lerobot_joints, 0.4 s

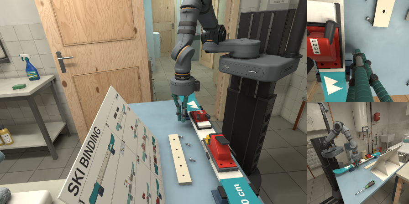R joints 51 -69 44 115 -6 23 -91, 483 -14 40, 0 0 -100, 97 24 0, 6. Torso joints 843. Base. Camera 960 476 471, -49 -75 -45, -81 58 -7
{"j1.pos": 50.6, "j2.pos": -69.0, "j3.pos": 44.2, "j4.pos": 115.4, "j5.pos": -6.4, "j6.pos": 23.4, "j7.pos": -91.2, "grip.pos": 5, "t1.pos": 842.8, "forward.pos": 0.0, "left.pos": 0.0, "turn_left.pos": 0.0}

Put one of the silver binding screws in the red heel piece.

{"j1.pos": 46.7, "j2.pos": -65.7, "j3.pos": 29.3, "j4.pos": 115.7, "j5.pos": -10.5, "j6.pos": 40.9, "j7.pos": -88.7, "grip.pos": 0, "t1.pos": 842.7, "forward.pos": -0.1, "left.pos": -0.1, "turn_left.pos": 0.0}
